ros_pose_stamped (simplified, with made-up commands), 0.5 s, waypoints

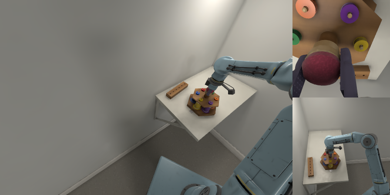R 601 75 146, 0 0 -100, -98 19 0, 46. Base. Camera 10 218 655, 59 28 -76, 43 -90 0
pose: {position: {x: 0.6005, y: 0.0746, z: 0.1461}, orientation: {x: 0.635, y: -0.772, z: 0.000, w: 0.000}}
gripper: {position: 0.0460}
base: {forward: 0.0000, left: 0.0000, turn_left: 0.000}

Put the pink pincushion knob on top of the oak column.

pose: {position: {x: 0.6003, y: 0.0771, z: 0.1461}, orientation: {x: 0.608, y: -0.794, z: 0.001, w: -0.005}}
gripper: {position: 0.0582}
